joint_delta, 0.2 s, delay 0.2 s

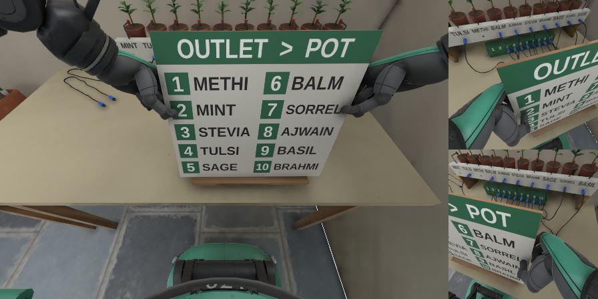R joints 81 89 -51 126 -71 75 -126, 407 -230 194, -32 52 -79, 93 0 -38, 0, tips 17 40 106, 19 57 108, 7 45 63, -10 42 56, -22 42 51. L joints 101 67 -71 129 -83 75 -102, 410 94 187, -35 -50 -80, -92 1 39, 0, tips 17 -33 108, 20 -49 108, 6 -47 65, -10 -43 56, -22 -42 51. Torso joints 177. Base. Head 0 43. Camera 172 -2 408, 57 0 -82, 0 -100 0

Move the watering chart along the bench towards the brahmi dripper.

R502495502502498504505501t505520486i504479485m500500500r500501500l500500500 L502501501501501501500499t501483486i505521480m500501499r500500500l501501501 B500468500
